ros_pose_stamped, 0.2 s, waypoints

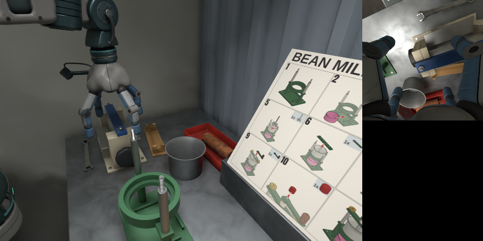R 476 5 160, 0 0 -100, 94 34 0, 142, tips 0 -80 158, 81 0 158, 0 81 158, -81 0 158. Base. Camera 366 -527 431, 45 75 -48, 85 -52 -2
pose: {position: {x: 0.4763, y: 0.0046, z: 0.1596}, orientation: {x: 0.572, y: 0.820, z: -0.001, w: 0.002}}
gripper: {position: 0.1422}
thumb: {thumb_x: 0.0000, thumb_y: -0.0802, thumb_z: 0.1578}
index: {index_x: 0.0811, index_y: 0.0000, index_z: 0.1577}
middle: {middle_x: 0.0000, middle_y: 0.0810, middle_z: 0.1580}
ring: {ring_x: -0.0806, ring_y: 0.0000, ring_z: 0.1576}
base: {forward: 0.0000, left: 0.0000, turn_left: 0.000}

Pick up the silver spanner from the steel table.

pose: {position: {x: 0.4672, y: 0.0140, z: 0.1606}, orientation: {x: 0.494, y: 0.870, z: 0.002, w: 0.013}}
gripper: {position: 0.1220}
thumb: {thumb_x: 0.0000, thumb_y: -0.0689, thumb_z: 0.1578}
index: {index_x: 0.0699, index_y: 0.0000, index_z: 0.1577}
middle: {middle_x: 0.0000, middle_y: 0.0703, middle_z: 0.1580}
ring: {ring_x: -0.0689, ring_y: 0.0000, ring_z: 0.1576}
base: {forward: 0.0006, left: 0.0000, turn_left: -0.001}
